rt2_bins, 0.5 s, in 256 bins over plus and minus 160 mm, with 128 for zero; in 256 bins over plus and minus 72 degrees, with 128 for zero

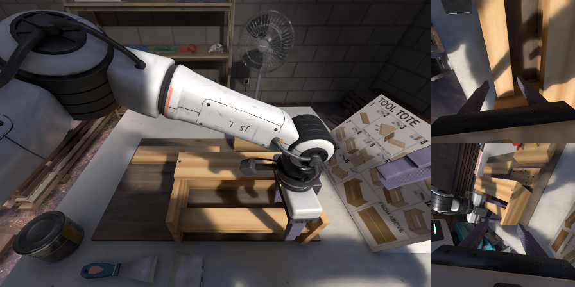R 341 -338 266, 1 71 -71, 20 -69 -69, 82. L 332 -172 115, 0 -16 -99, 100 -1 0, 82. Base. Head 0 43. Camera 153 0 532, 73 0 -68, 0 -100 0

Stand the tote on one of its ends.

0 128 128 128 128 128 128 92 128 124 100 128 128 128 92 128 128 128 128 128
